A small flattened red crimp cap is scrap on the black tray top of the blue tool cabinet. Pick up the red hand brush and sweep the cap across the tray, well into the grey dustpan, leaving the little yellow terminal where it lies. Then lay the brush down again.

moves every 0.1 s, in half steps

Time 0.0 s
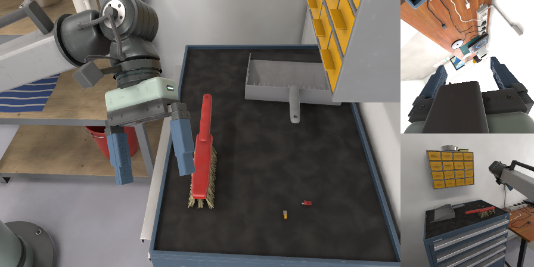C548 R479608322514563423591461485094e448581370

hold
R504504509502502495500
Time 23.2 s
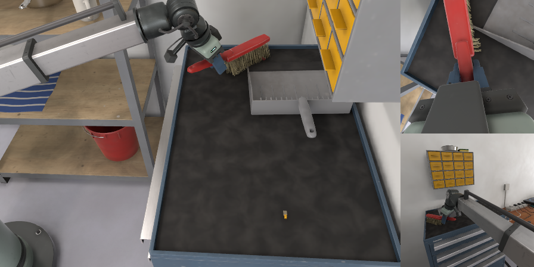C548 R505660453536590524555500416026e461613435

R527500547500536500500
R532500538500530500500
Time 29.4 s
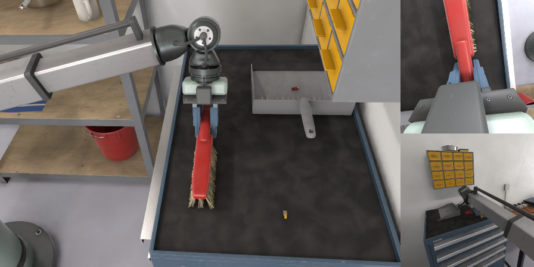C548 R496660388497590457400500507026e473613412

hold
hold
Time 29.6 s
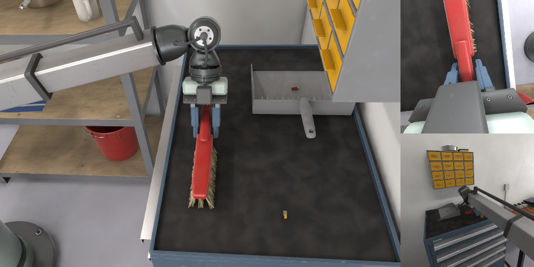C548 R496660388497590457400500507040e473613412

hold
hold
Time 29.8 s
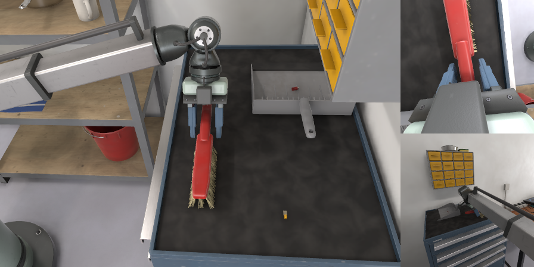C548 R496660388497590457400500507048e473613411

R501494502500500500507
R501484508
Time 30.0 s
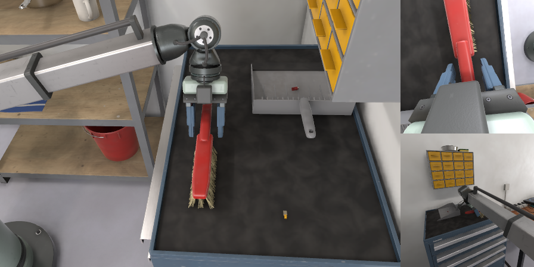C548 R496659389497590457400500507055e473612412

R501466517500500500516
R501448526
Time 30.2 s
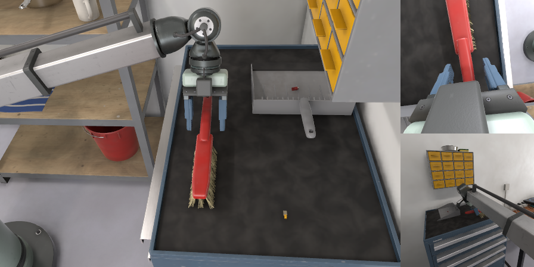C548 R496654391497590457400500507069e473609413

R500436530499500494521
R498428534497500488500
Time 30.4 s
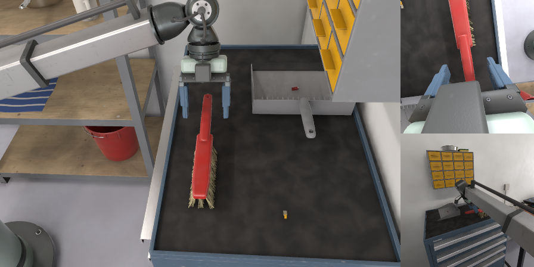C548 R496647394500590457400503507084e473603416

R497424537497500484511
R496428535499500478500
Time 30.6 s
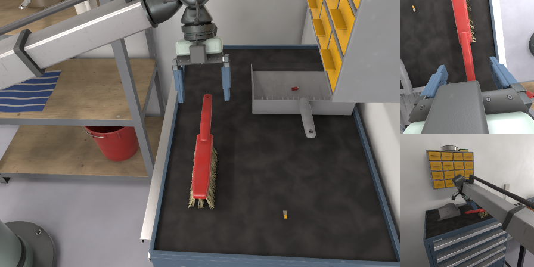C548 R496638398506590456401510507091e470595421

R495442528499500478503
R496458521499500483500
